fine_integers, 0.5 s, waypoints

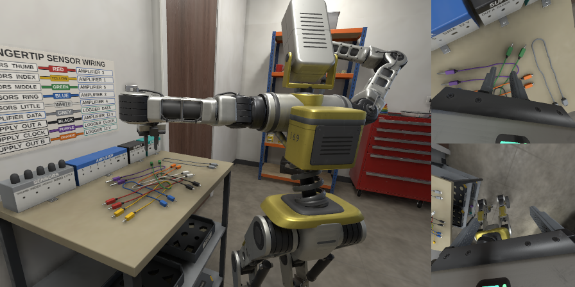R 290 -180 352, 0 0 -100, 0 -100 0, 110. L 359 517 105, 22 8 -97, 35 -94 0, 30. Base. Camera -596 425 388, 94 -20 -27, -20 -98 4
29026,-17998,35177,-31390,19,2,11000,35851,51697,10476,-30335,-5496,-3539,3018,0,0,0

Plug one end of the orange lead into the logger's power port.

29021,-18002,35174,-31391,20,10,11000,39181,52198,5774,-30644,-2648,-4809,3019,0,2,4
